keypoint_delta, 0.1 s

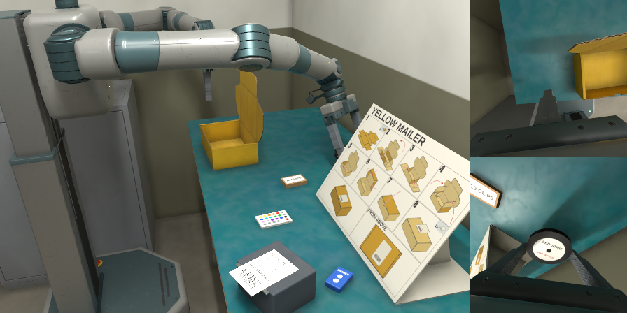R 345 534 1104, 31 90 -31, 72 0 70, 113. L -128 469 1514, 0 100 -1, 25 -1 -97, 0. Base. Camera 612, -2 44 90, 100 5 0

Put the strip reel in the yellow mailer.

R489472495515499506491500500 L500500500 B500500500
